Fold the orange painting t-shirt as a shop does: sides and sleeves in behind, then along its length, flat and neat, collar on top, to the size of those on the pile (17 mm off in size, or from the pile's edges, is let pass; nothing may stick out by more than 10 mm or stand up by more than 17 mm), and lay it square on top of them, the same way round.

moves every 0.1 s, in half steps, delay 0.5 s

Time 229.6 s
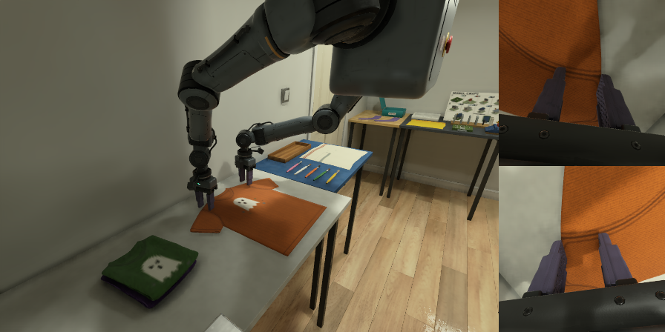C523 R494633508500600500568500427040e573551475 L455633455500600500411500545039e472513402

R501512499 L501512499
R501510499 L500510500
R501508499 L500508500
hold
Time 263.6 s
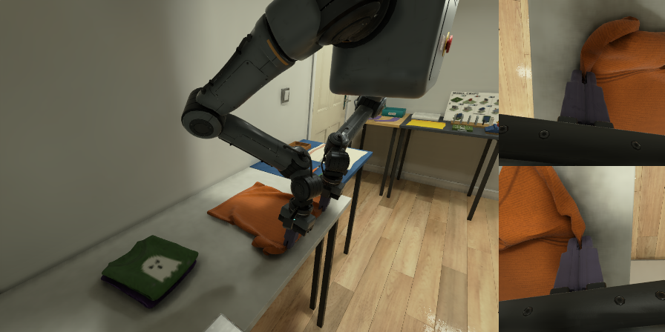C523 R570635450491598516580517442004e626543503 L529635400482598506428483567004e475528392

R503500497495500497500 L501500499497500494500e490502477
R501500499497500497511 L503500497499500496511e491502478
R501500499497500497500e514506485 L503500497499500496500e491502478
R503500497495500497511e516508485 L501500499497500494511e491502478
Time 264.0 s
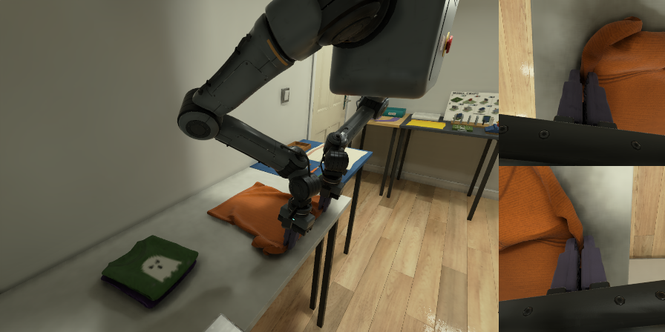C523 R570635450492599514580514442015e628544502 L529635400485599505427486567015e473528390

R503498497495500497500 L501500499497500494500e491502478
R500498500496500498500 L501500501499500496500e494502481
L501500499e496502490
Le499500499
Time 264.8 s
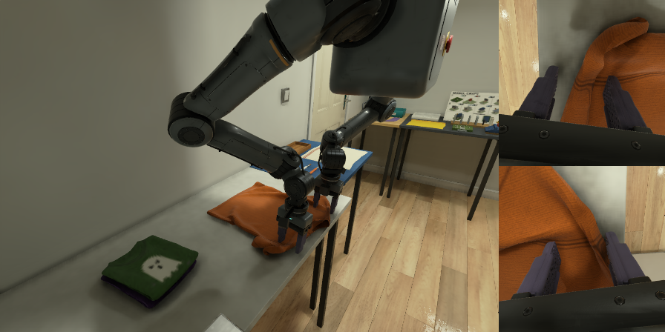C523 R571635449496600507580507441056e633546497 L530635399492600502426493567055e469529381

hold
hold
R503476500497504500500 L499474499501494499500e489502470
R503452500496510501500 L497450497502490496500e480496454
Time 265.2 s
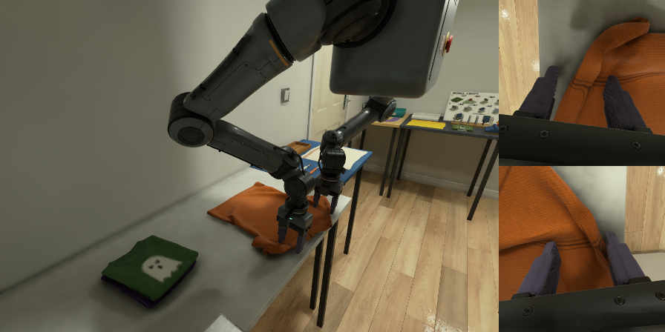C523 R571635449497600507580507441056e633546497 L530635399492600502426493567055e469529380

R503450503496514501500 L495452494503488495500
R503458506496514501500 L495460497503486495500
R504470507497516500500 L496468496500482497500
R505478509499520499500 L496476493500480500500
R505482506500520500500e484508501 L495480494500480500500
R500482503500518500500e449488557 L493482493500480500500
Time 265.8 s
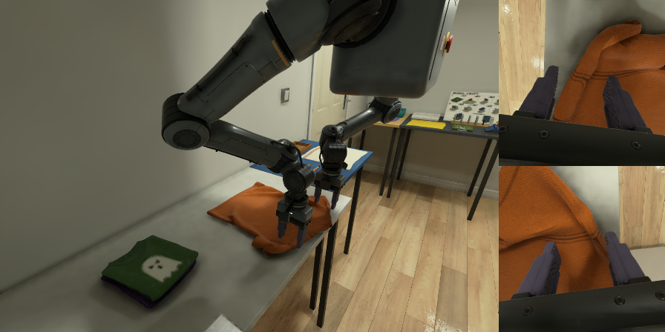C523 R571628449496600505577506437056e636547495 L530628399495600503423494564055e467528375

R501482510500520500500e423466591 L492482497500480500500
R508480515499526499500e424456592 L492480494499476499500
R513478515497530497497e439456573 L492478491500472497497
R512478513497530497500e453458555 L488476489501470499500
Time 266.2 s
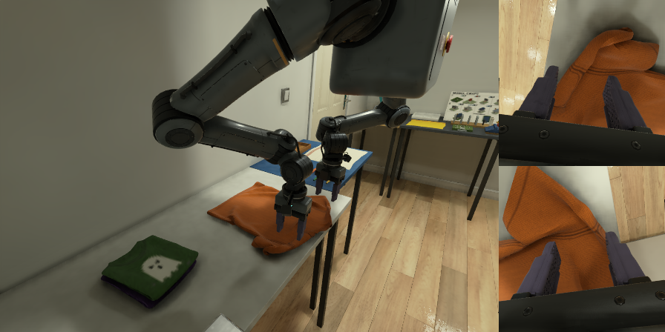C523 R572621451496600503568505427056e640550487 L529621397496600503415495552055e464526371

R510478518499532499500e466462543 L485476486500468500500
R512478519499534499500e481468533 L484480488499466499500
R512480519499534499500e493470528 L484480488499466499500
R509482519499534499500e497470527 L481482485499466499500
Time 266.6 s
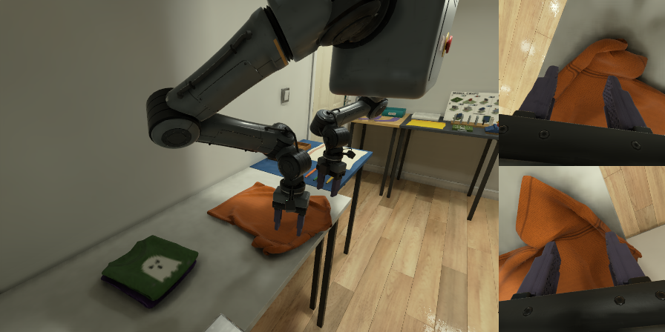C523 R573616453496600503554505416056e627544503 L527617396497600502407496536055e463525368

R510484523499534499500e503466527 L482484486500466497500
R510486523497532500500e507462526 L480486486501468499500
R512488522497532500500e509462525 L481488485500468500500
R512490522499532499500e510466523 L481490485499470499500
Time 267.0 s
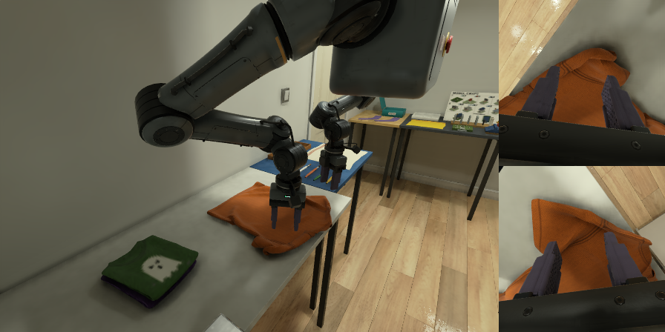C523 R576611456498600503531503405053e620535513 L524612393497600501401497511052e461523363

R510492523499530499500e514466519 L480490486500472497500
R509494522497526500500e522470513 L478494485500472500500
R510494520499524501497 L480496486500474500500
R512494522500524500497 L482496486500476497500
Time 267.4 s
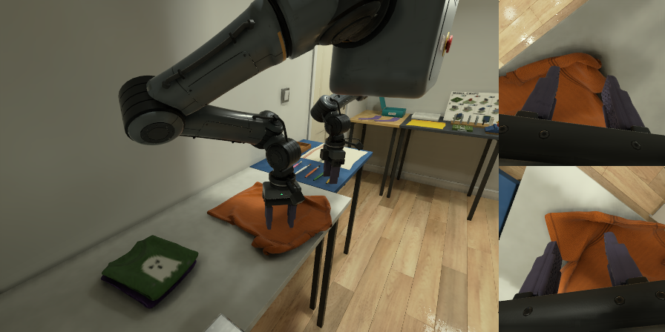C523 R578608461499600502505502400053e620528519 L519608390498600501401498485052e458519355

R509496519499522499500 L482496486499478499500
R508498517499520499497 L484498488500482500500
R509500519500518500500 L485498492500482500497
R508500517500516500500 L484500488500482500500
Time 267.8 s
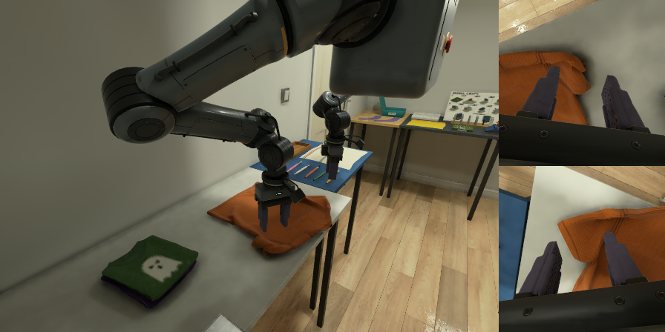C523 R580606466500600501483501401053e623520523 L515606387499600500407499464052e457516347

R506500516500514500500 L486500491500486500500
R502500509 L492500494500492500500
R501500504500502500500
L500500500
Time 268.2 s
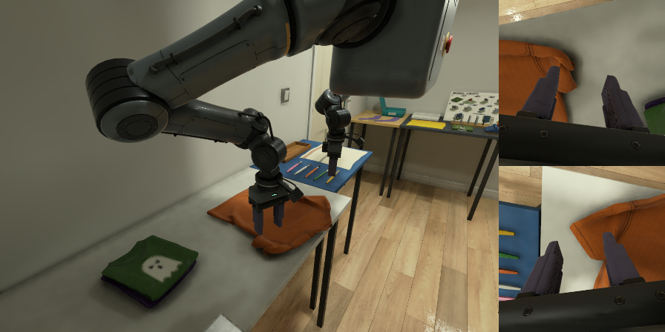C523 R582605471500600500467500406050e629516524 L511606384500600500414500449052e457513339

hold
hold
hold
R497508500500504500500 L501508504500492500500
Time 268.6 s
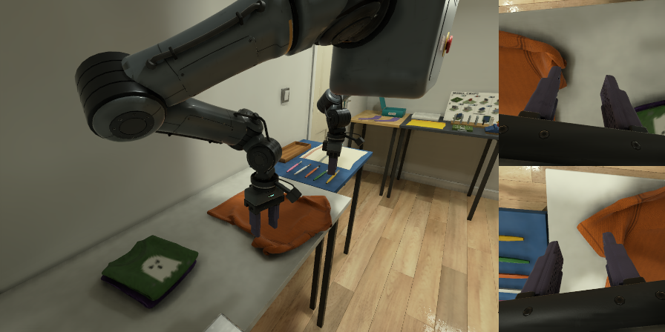C523 R583605473500600500459500409050e633514524 L509605382500600500419500442049e457511335

R494516500500508500497 L502514509500484500497
R492520500500508500500 L504518510500482500500
R492522500500510500500 L504520510500480500500e501510513
R490526498500510500500 L504522513501476499500e502510511
R489528499500512500500 L502526514501472499500
R487530501499514501496 L505528514500470500497
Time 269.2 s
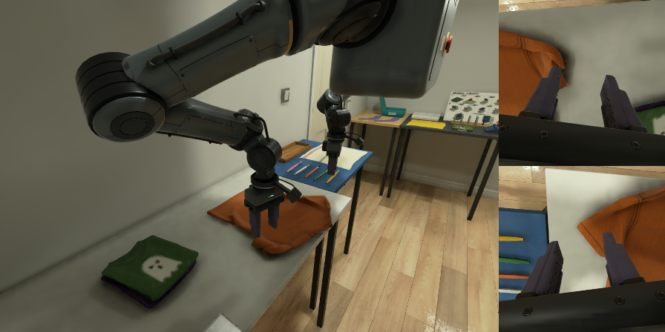C523 R583606473500600500458500409050e633514524 L509606383500600500420500439049e457511335

R486534502499514501493 L506530516500468500494
R487534501500514500500 L506530519500466500500
R486534499500514500500 L505530517500468500500
R487532501500514500500 L505528517500470500500e523536490
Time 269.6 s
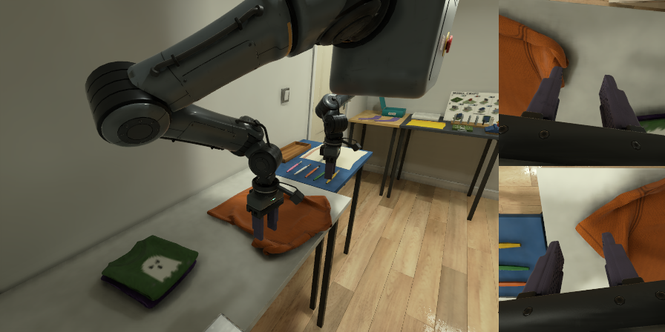C523 R581611473500600500451500413047e631517523 L510611385500600500431500427047e458514338

R489530499500514500496 L505526517500472500497e542554466
R490526498500512500500 L506524510500474500500e551556455
R490522501501510501500 L502522509501478501500e548548460
R491520502501508501500 L501518510501480501500e543540470
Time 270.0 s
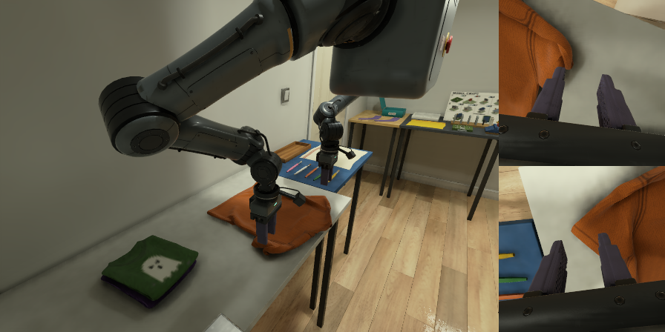C523 R578619473500600500442500419040e630521522 L511617389500600500452500413040e460519341

R494518500500506500500 L502514509500484500500e537532478
R496510498500504500500 L501508504500490500500e521516487
hold
L499500501
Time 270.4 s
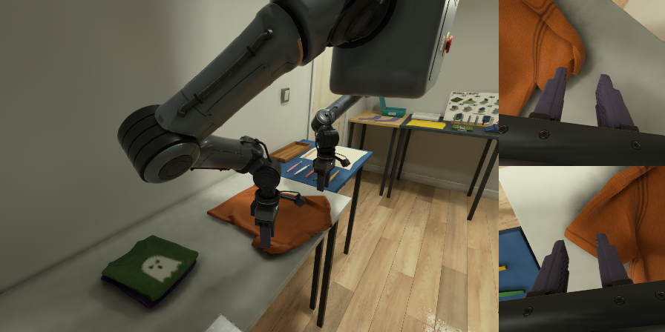C523 R575626473501600500434500425036e627525520 L512623392501600500472500404037e468530335

hold
L500502500
R500504500 L500506500
R500510500 L501510499
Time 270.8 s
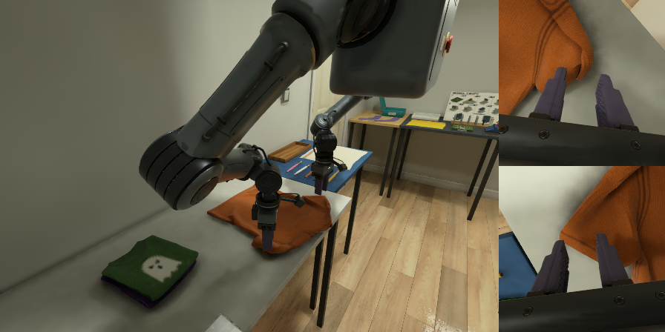C523 R574629473500600500430500428036e626527519 L512627394500600500484500401037e475536331

R501514499 L503512500
R500516500 L503516500
R500520500 L501518499
R501520499 L500520500
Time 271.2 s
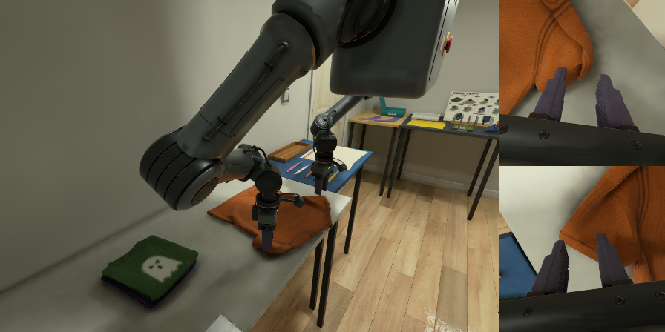C523 R574629473500600500430500428036e626527519 L512627394500600500484500401037e475536331

R501518499 L501518501
R500518500 L501516501
R500514500 L500514500
R500510500 L501512499
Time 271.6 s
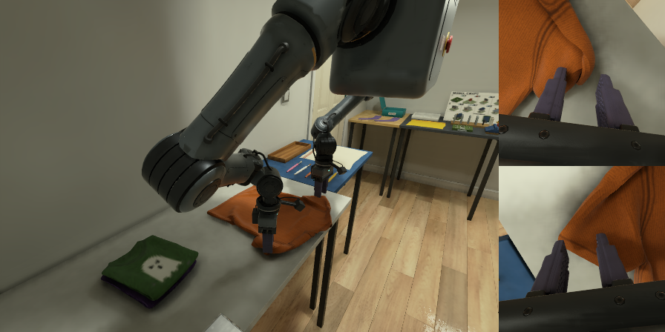C523 R574633474500600500430500429036e626528518 L512630394500600500484500401037e476537331

R500506500500500500497
L500502500
hold
R500506500500500500495 L499500499500500500495
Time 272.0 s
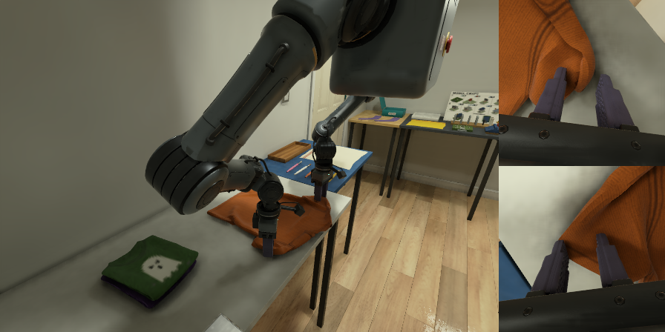C523 R574637473500600500430500428036e626529517 L513634394500600500484500401037e477538331

hold
hold
hold
hold
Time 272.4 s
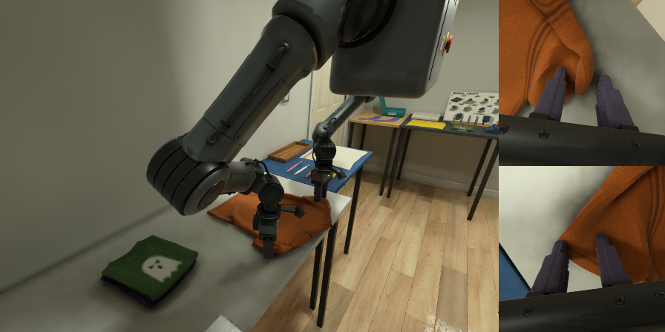C523 R574637473500600500430500428036e626530516 L513635394500600500484500401037e477538330

hold
R500504500500500500496 L500500497500500500496
hold
hold
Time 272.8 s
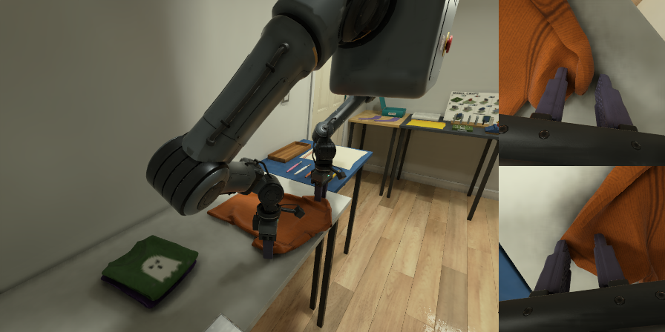C523 R574637473500600500430500428031e626530516 L513635394500600500484500401032e477538330

hold
hold
hold
R500504500500500500496 L500500500500500500496
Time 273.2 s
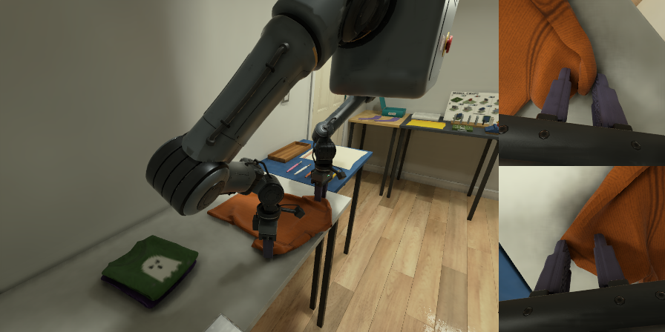C523 R574637473500600500430500428031e626530517 L513635394500600500484500401029e477538330

hold
hold
hold
R499504499500500500497 L500500497500500500496
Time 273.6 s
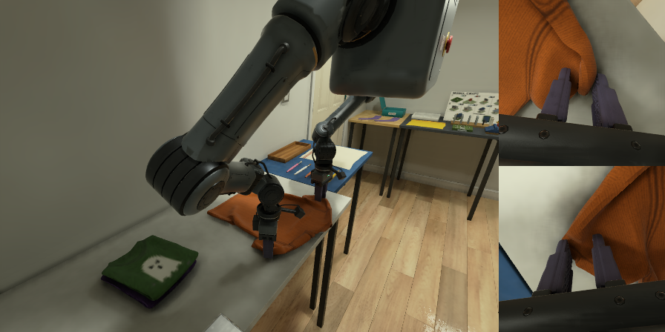C523 R574637473500600500430500428027e626530517 L513635394500600500484500401029e477538330

R499504499500500500497
R499504499500500500497
hold
R500504500500500500497 L499498499500500500496
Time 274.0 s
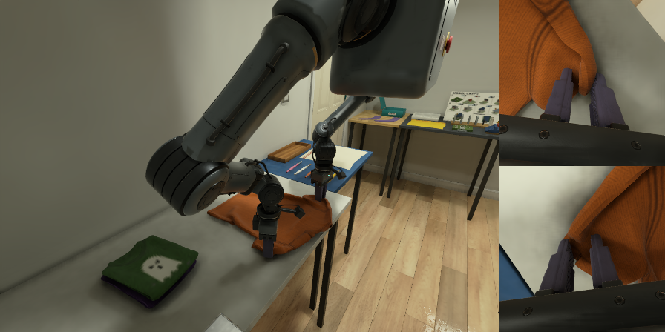C523 R574637473500600500430500428024e626530517 L513635394500600500484500401025e477538330

hold
Re494498503
hold
hold
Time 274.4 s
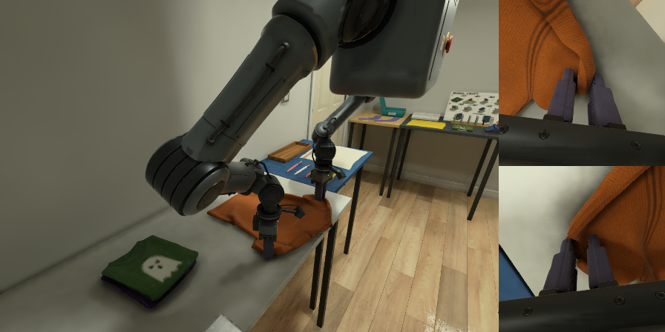C523 R574637473500600500430500428018e626530516 L513635393500600500484500401021e477538330

hold
R499504499500500500497 L501500499500500500496
hold
hold
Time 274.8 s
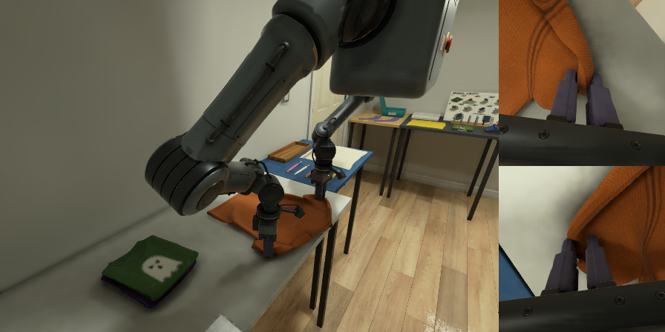C523 R574637473500600500430500428016e625530517 L513635393500600500484500401017e477538330

L499500499
R501504499
hold
R501504499500500500494 L499500499500500500494
R500504497500500500494 L500500497500500500494
R500504497500500500495
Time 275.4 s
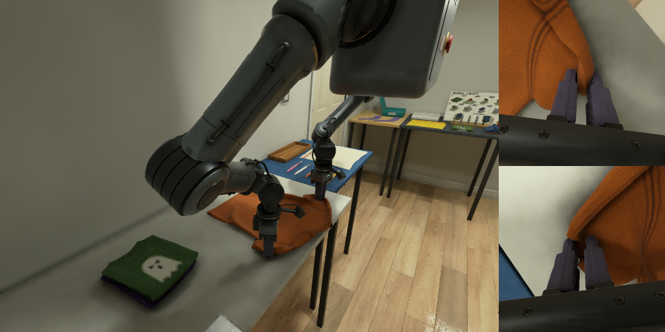C523 R574637473500600500430500428013e625529517 L513635393500600500484500401017e477538330

hold
hold
hold
hold
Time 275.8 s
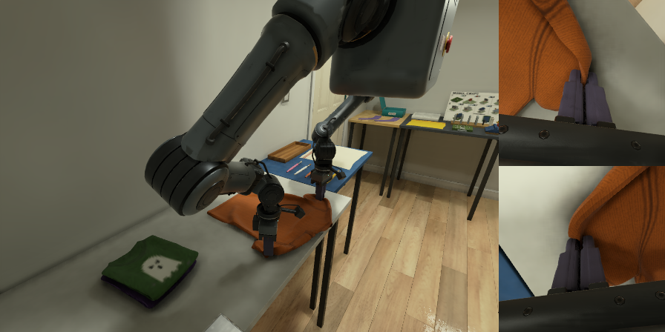C523 R574637473500600500430500428005e625529517 L513635393500600500484500401005e477538329

hold
R501500499 L500492497500496500500
R501498499 L500482497500492500500e506502489
R503494497 L500478494500488500500e511504485
R504490499 L500478494500486500500e512504487
R504490499 L502480496500484500500e519508483
R504488499 L502484496500480500500e544520471
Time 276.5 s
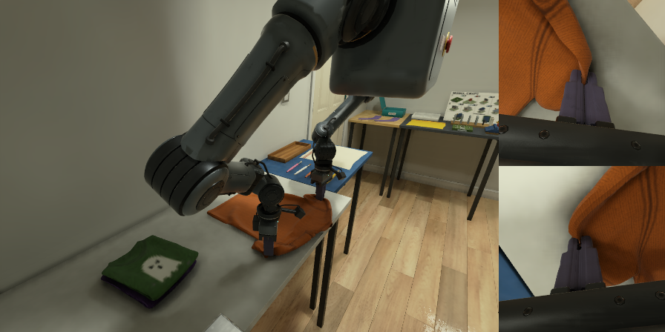C523 R574637473500600500430500428003e625530517 L513635393500600500484500401005e477538329

R506488497 L503488495500480500500e566532463
R507490496 L502490493500482500500e573532464
R504490496 L500492494500484500500e564526472
R503492497 L499496493499484501500e555520480
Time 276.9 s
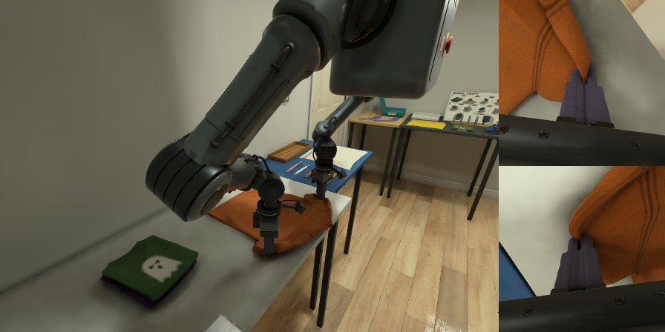C523 R574636473500600500430500428003e626529517 L513631392500600501492501400005e479538326

R504494499 L500498494499486501500e546514486
R506494497 L500498494500490500500e533508489
L500500497500494500500e516506494
hold
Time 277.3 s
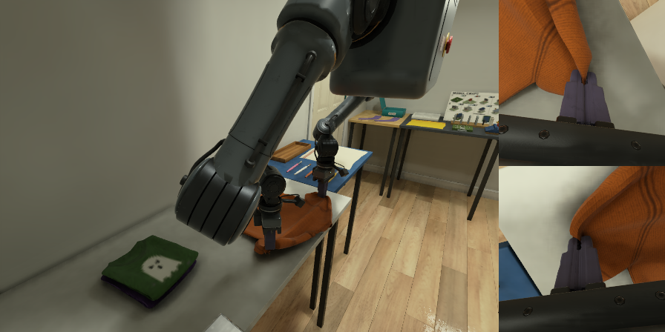C523 R576633472500600500430500428003e627528518 L513627391501600501507501400005e491544319

hold
hold
hold
hold
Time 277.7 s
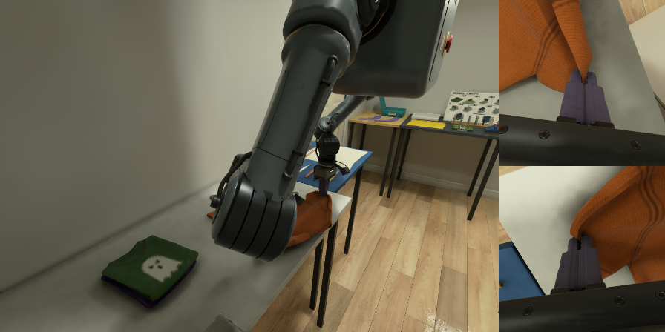C523 R576632471500600500430500428003e628527518 L513627390501600500517500402005e501547315

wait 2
R501502499 L500504497500498500500
R504504496 L500510494e515498487
R506506495500498500500 L503514492500498500500e519498483
R506508495 L506516489500496500500e517496483
R505508493500498500500 L505518490e512494484
R506508492 L505520490500496500500e511494485
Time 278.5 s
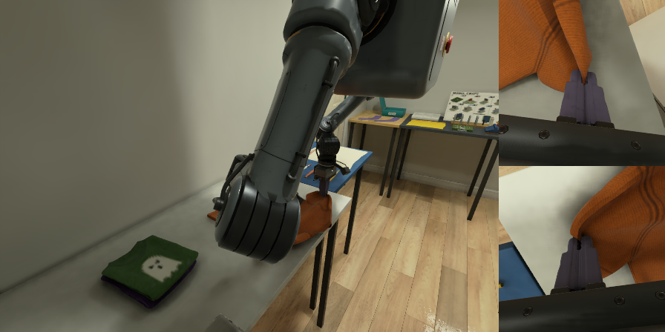C523 R576632471500600500430500428003e628527518 L513627389500600500518500402005e502547315

R507508493500498500500 L505520493500494500500e509496486
R506508495 L503518495e511496488
R506506495500498500500 L503516495501496501500e510496491
R503504495 L503512497501496501511e509498492
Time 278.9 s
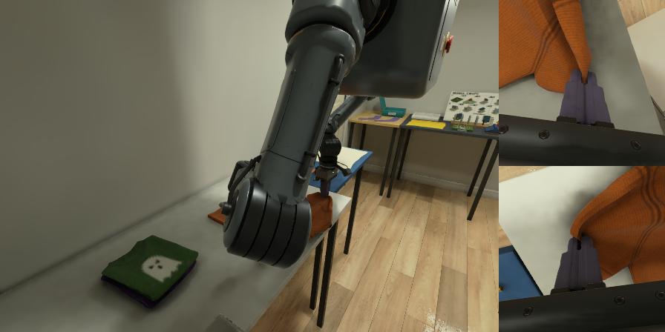C523 R577633470500600500431500428003e628528518 L514630388500600500521500402005e505547312

R503502497 L502506496500498500500e512502495
L502502496500500500525e514500495
L502500496
L503498497500500500526
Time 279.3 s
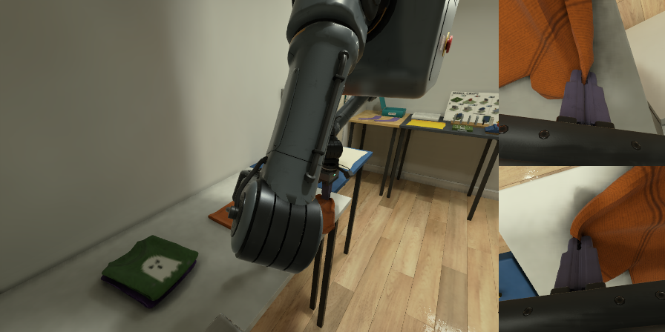C523 R579635469500600500432500427003e628528517 L515634386500600500524500403005e508546309

L502496496
L502494496500500500506
L502490496
L500484497e519502494
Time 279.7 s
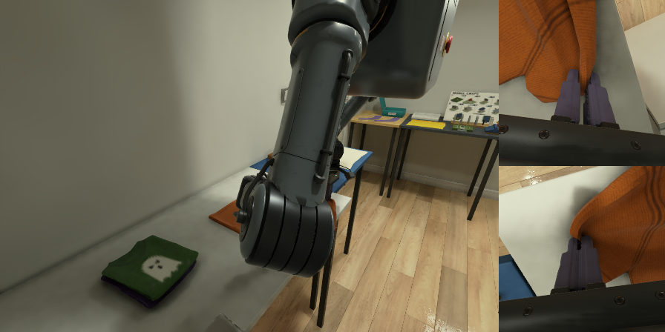C523 R579635468500600500432500426003e629529517 L515636385500600500525500403019e510546308

L500472500500508500500e539508495
L503462500500516500500e549514501
L500464503500516500500e552518510
L497470503500514500500e553522520
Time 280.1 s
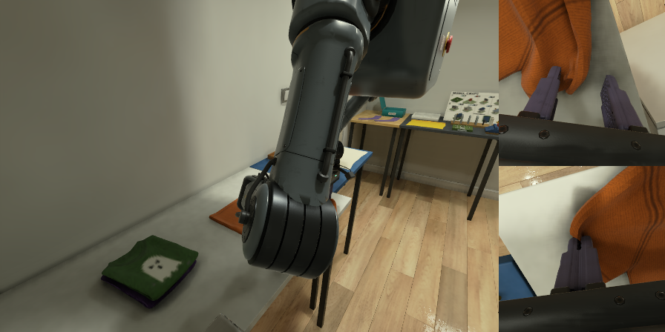C523 R579635468500600500432500426003e629529517 L516635384500600500525500403050e511545307

L497474508500516500500e572528532
L498474510500516500500e627536555
L498474515501516501500e670530579
L500478508499518501500e674514596
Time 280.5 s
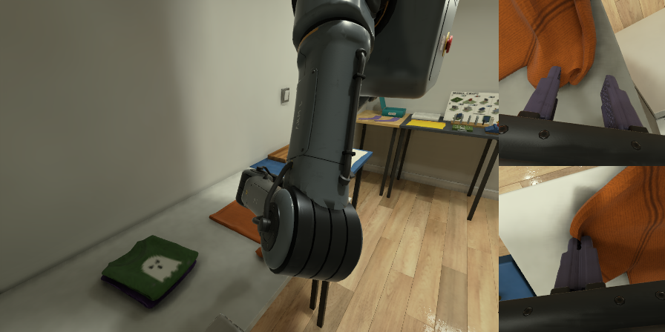C523 R579635468500600500432500426003e629529517 L516629384500600501519500402050e518547306

L497478503496520501500e639500599
L498480504497516500500e589494579
L498488504499508501500e539496540
L499496501499504501500e509500510
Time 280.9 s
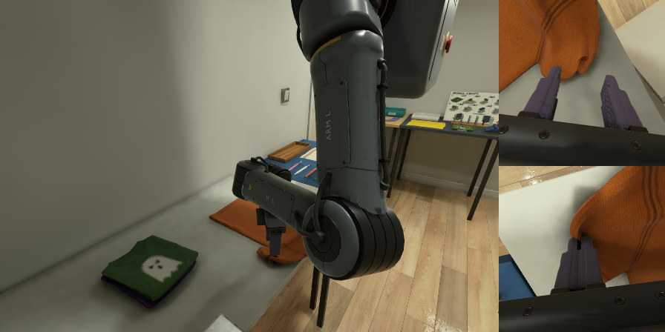C523 R579635468500600500432500426003e629529517 L515622386500600501507501400050e536553313

hold
hold
hold
hold
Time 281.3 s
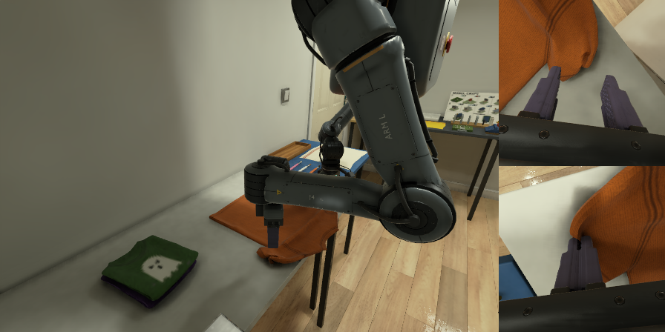C523 R579635468500600500432500426003e629529517 L515617387501600501494501400050e567554333

hold
R497502500500498500500 B500499499
B500499496
R494500500500498500500 B500500494
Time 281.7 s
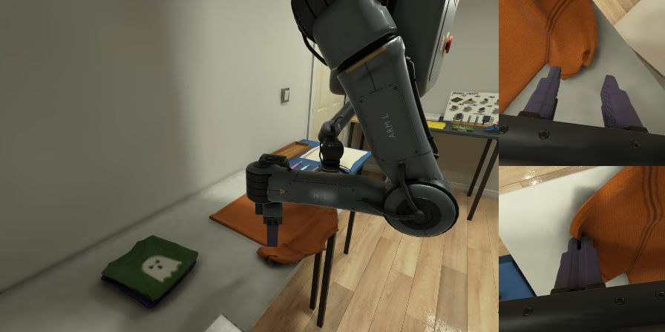C523 R579635468500600500432500426003e629529517 L515617387500600500492500400050e568554334

R492498500500496500500 B500500492
R487500498500494500500 B500500489
R487500501500494500500 B500500487
R484500501500494500500 B500500486
R483500499500494500500 B500500484
R482500500500494500500 B500500482
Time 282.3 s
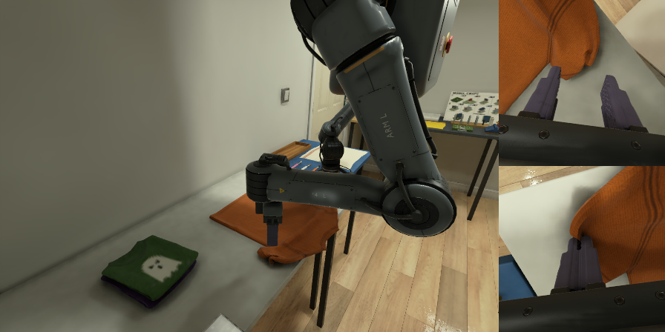C523 R580636468500600500432500426003e629529516 L515617388500600500491500400050e568554334

R482500500500492500500 B500500481
R480500499500492500500 B500500480
R477500499500492500500 B500500479
R477500499500490500500 B500500478
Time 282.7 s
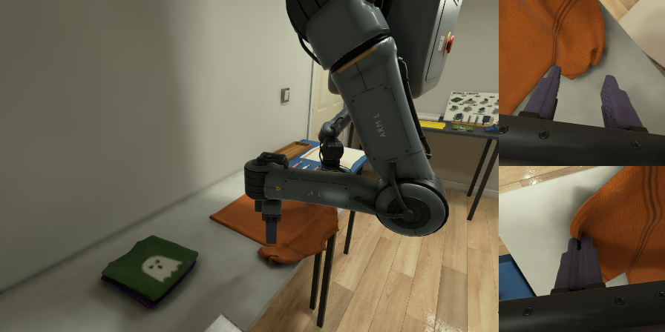C523 R579635468500600500433500426003e631530514 L514617391500600500487500401050e565554335

R477500502500490500500 B500500478
R476500500500492500500 B500500477
R477500499501492499500 B500500477
R477500499501490499500 B500500477
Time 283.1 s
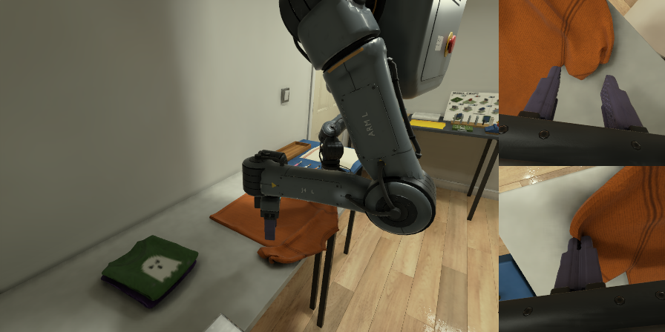C523 R579635468500600500433500426003e635532511 L514617395500600500482500402050e562554336

R477500499500490500500 B500500478
R479500500500492500500e474500504 B500500478
R479500500500492500500 B500500479
R479500500500492500500 B500500480
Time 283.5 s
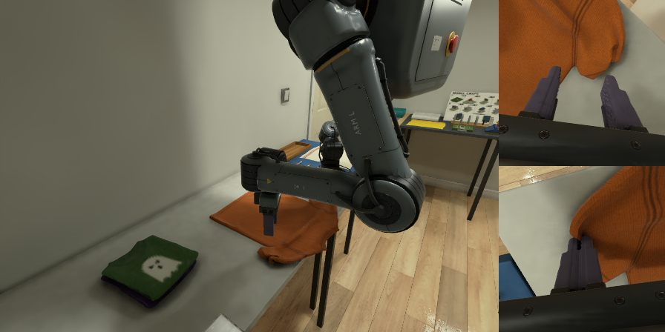C523 R579635469500600500433500426003e638533507 L514617399500600500475500403050e557554337

R483500499500492500500 B500500482
R483498499500492500500 B500500483
R483500499500494500500 B500500484
R486500499500496500500 B500500486
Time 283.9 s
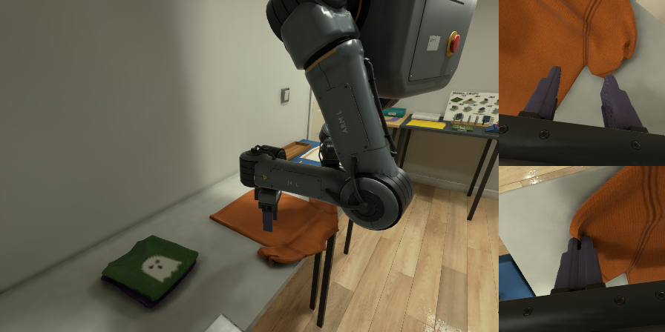C523 R579636468500600500433500426003e640534503 L515617404500600500468500405050e553554339

R489500499500496500500 B500500488
R490500501500496500500 B500500490
R492500500500496500500 B500500492
R494500500 B500500494
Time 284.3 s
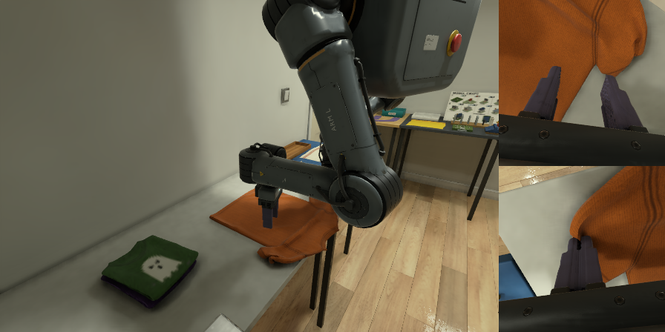C523 R579635468500600500433500426003e642535500 L515617408500600500462500407050e549554340

R497500500500498500500
hold
hold
L500500503
